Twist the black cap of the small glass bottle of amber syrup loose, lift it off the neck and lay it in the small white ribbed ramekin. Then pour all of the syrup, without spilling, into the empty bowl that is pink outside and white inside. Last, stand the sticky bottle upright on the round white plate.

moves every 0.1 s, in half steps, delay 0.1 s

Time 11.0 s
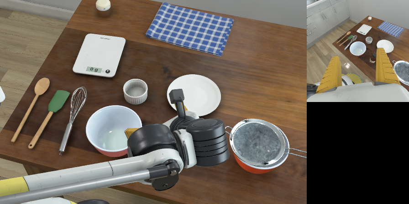C553 R493714396461565565584495554111e413658322

hold
R508504497500504500500
R524508494498512498500
R541514489498522496500
R557520484496528494500
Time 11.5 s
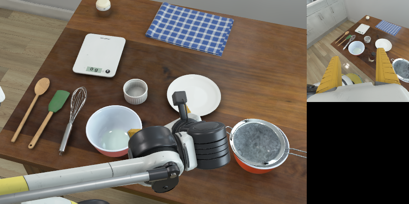C553 R496715396465566567587495550111e412658323

R566524475493534492500
R574526471493538492500
R578526464491540493500
R579528462490540495500
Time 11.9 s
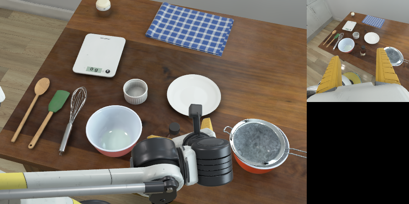C553 R510720390485569571596493528111e411658328

R583530458488540497500
R587530458486540499500
R591530455484540499500
R593530455484540499500
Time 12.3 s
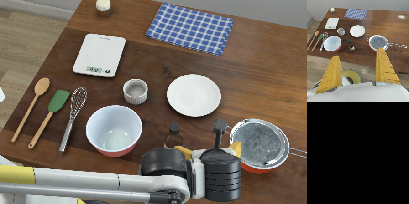C553 R527726382504575566600493501111e415655333

R597530455484540497500
R599530457486538497500
R603528456486538495500
R601526459487538493500
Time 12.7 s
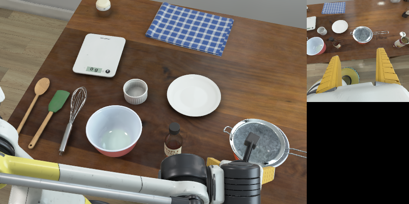C553 R547732373520580556597492476111e426651335

R600528469487536493500
R607534478485536493500
R593544509486528497500
R568554549486518503500
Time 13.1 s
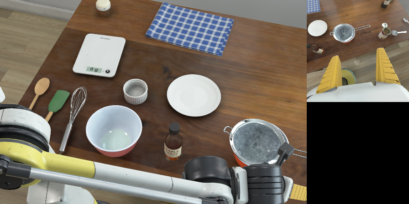C553 R568739367535584542588486454111e440647335

R532556584486506507500
R508552604488498507500
R480544606491490509500
R459540603491486511500
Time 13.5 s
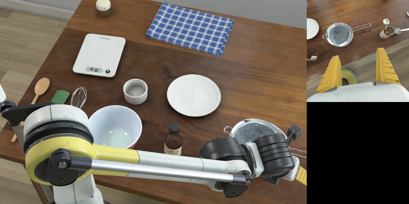C553 R574750384532589534587486453111e457645335

R447536598491482513500
R435536595489480513500
R426534588489480513500
R418532582489480515500
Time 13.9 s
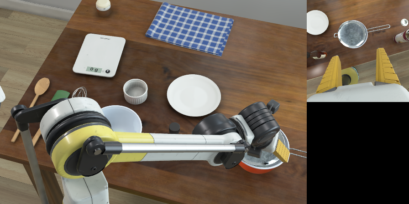C553 R562757403521593529593490464111e465645339

R411530579487480515500
R407530573485478513500
R403530567485478513500
R400528563485480511500
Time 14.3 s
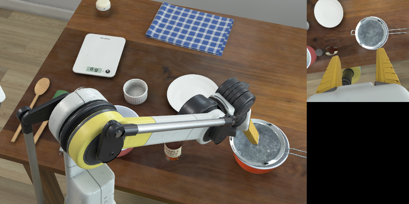C553 R544764419510597521597495478111e468646344

R400526557483480509500
R397526552483480509500
R395526544482480507500
R402524535484482505500
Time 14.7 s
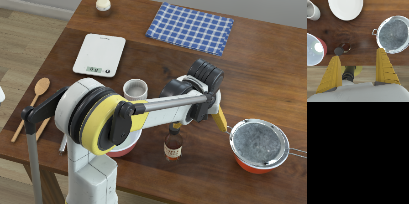C553 R524769430503599510600498492111e470647351

R418518526486484505500
R437512519488488505500
R463508511
R482502503498498502500
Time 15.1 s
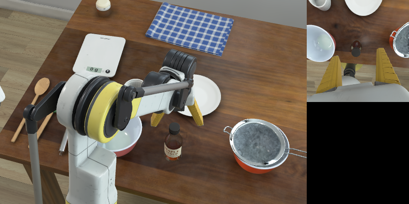C553 R509773435501600500600499502111e469648356

R496500500
hold
hold
R502510500
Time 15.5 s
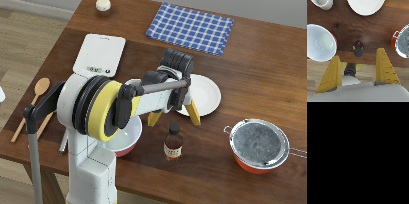C553 R508773436500600500600500502111e469648357

R502526500
R502546502500504500500
R502564502500512500500
R502578500500520500500
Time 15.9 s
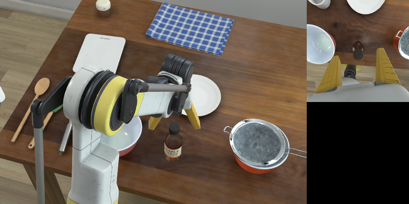C553 R508780436500600500600500500111e471649361

R502586500498526500500
R500582500498526500500
R500576500500522500500
R500560500500514500500
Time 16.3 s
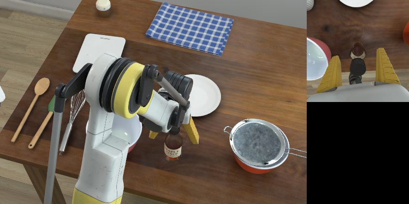C553 R508797436500600500598500483111e477655374

R500544500
R500530500500502500500
R500520500
R500514500
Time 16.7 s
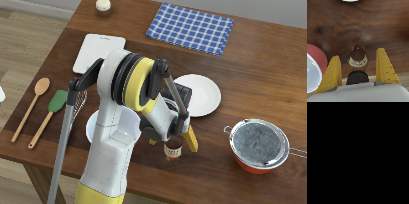C553 R508806436500600500598500478111e482661382

R500514502
R500516502
R500520502
R500522502
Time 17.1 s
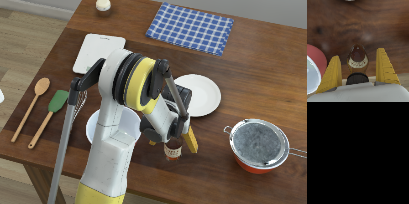C553 R508807436500600500598500478111e482662384

hold
hold
R502526504500500500500
R502530504
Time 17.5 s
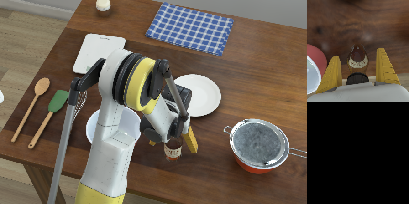C553 R508807435500600500598500478111e482662384

R502532504
R502534506
hold
R502536504498498500500
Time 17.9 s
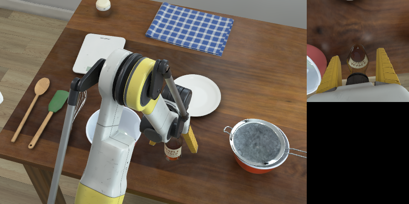C553 R508807436500600500598500478111e482662384

R502540504498484500500
R502544506500468500500
R502540506500458500500
R502536506500454500500
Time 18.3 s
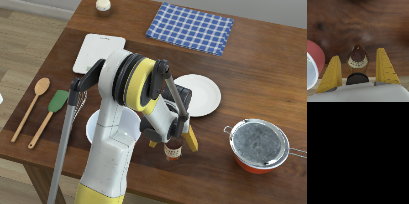C553 R508807435500600500600500491111e482662384

R502532504500454500500
R500530504500450500500
R500530504498426500500
R502528504498400500500
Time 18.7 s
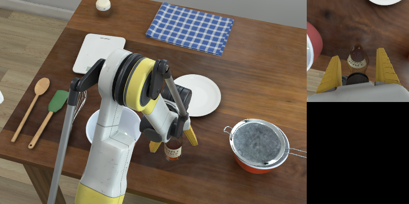C553 R508807436500600500597500524111e482662384

R502528504500386500500
R502528504500388500500
R500528504500426500500
hold
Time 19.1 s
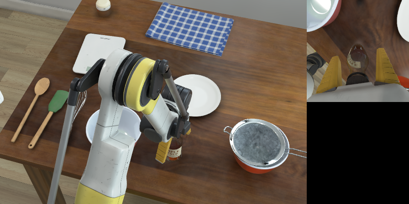C553 R508806435500600500555500583111e482662384

hold
hold
R502520502
R500510500
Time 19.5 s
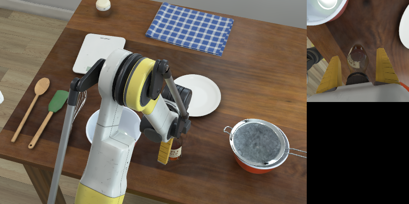C553 R508806436500600500551500586111e482662384

R500494500
R500476500500502500500
R500450500500514500500
R500432500500530500474
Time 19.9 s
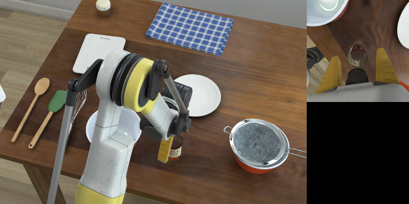C553 R508803436500600500552500585111e481660382

R500420500500538500500
R500414500500540500460
R500422500500540500460
R500438500502544500460
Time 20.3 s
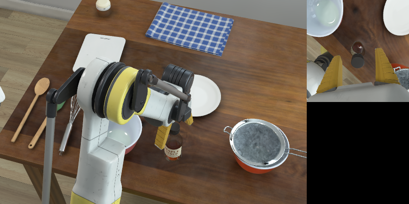C553 R508786436500600499573501569093e475653369

R500464500502556500482
R500486500500568498500
R500498502500576500500
R500502502500578500500
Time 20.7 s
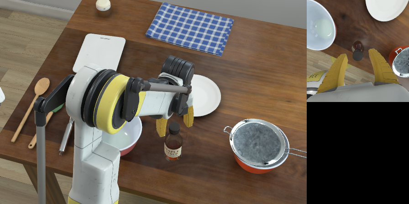C553 R508780436500600500594500533064e472650362

R500502498500578500500
R500500500500572500500
R500500500500546500500
R500500500500518500500
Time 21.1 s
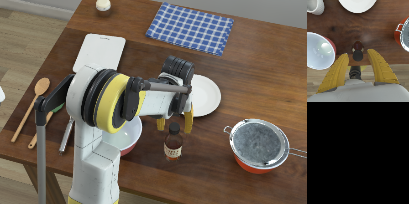C553 R508780436500600500598500481062e472650362

hold
hold
R500504500500500500488
R500506500500500500460
R500504500500500500460
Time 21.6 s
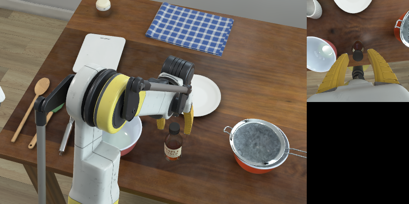C553 R508780436500600500598500478062e472650363

R500502500500500500460
hold
R500500500500500500460
R500500500500500500490
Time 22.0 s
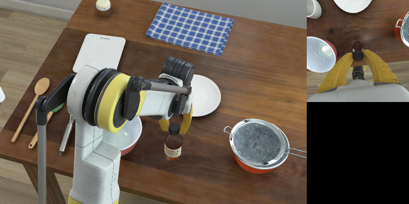C553 R508781436500600500598500478030e472650363

R500502502500498500490
R500504502500488500490
R500506500500472500490
R500506500500438500490
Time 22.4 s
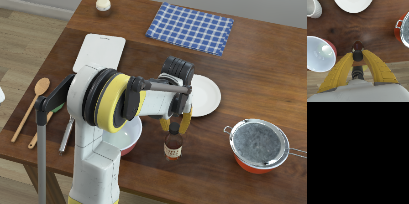C553 R508781436500600500598500481028e472650363

R500508500500404500500
R500508500500386500500
R500506500500384500500
R500506500500382500500
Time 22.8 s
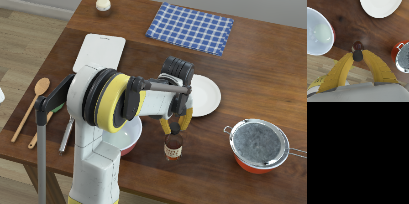C553 R508781436500600500593500537028e472650363

R500508500500384500500
R500508500500382500500
R500506502500380500500
R500508502500384500500
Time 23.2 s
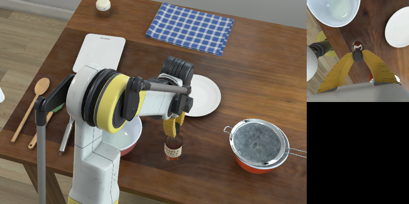C553 R508780436500600500535500594028e472650363

R500508502500384500500
R500508502500384500500
R500508502500382500500
R500508502500382500500
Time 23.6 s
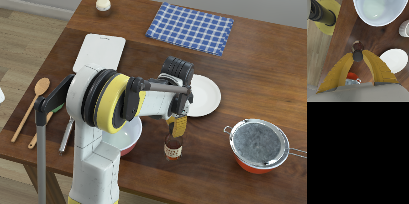C553 R508780436500600500456500590028e472650363

R500508502500382500500
R500508502500382500500
R500508502500384500500
R500508502500382500500
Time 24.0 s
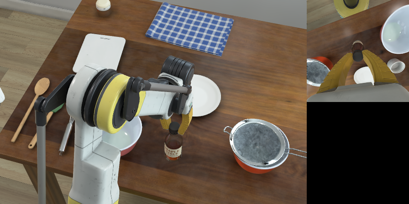C553 R508780436500600500404500529028e472650363

R500506502500392500500
R498500502500430500500
R498490500500470500500
R500476500
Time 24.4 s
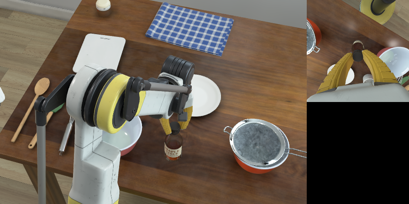C553 R508780436500600500408500460028e472650363

R500464500
R500458500
R500460500
R500474498
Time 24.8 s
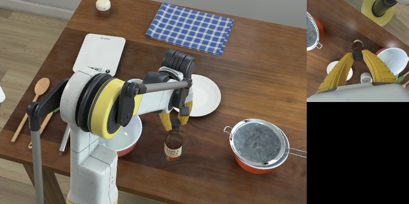C553 R508774436500600500409500458028e469648358

R500492500
hold
hold
R495496512506504498500
